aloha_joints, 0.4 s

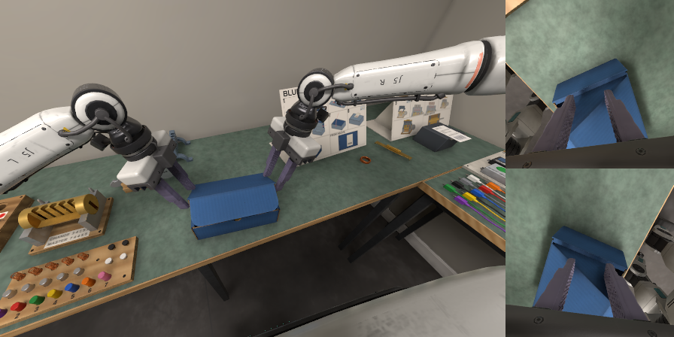R joints 118 46 -121 108 -66 64 -52, 445 -162 974, 2 24 -97, -97 -22 -7, 48. L joints 78 34 -69 101 -91 93 -42, 454 81 974, -1 -24 -97, 95 -29 6, 47. Torso joints 372. Base. Head -15 45. Camera 148 -21 1344, 68 -18 -71, -26 -97 0
[1.359, 0.585, -1.208, 1.764, -1.591, 1.624, -0.730, 0.37, 2.060, 0.799, -2.104, 1.879, -1.153, 1.111, -0.902, 0.37, 0.372, 0.000, 0.000, 0.000, -0.263, 0.786]

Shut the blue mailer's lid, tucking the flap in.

[1.383, 0.609, -1.202, 1.824, -1.572, 1.664, -0.625, 0.68, 2.045, 0.825, -2.099, 1.875, -1.143, 1.099, -0.933, 0.37, 0.372, 0.000, 0.000, 0.000, -0.262, 0.786]
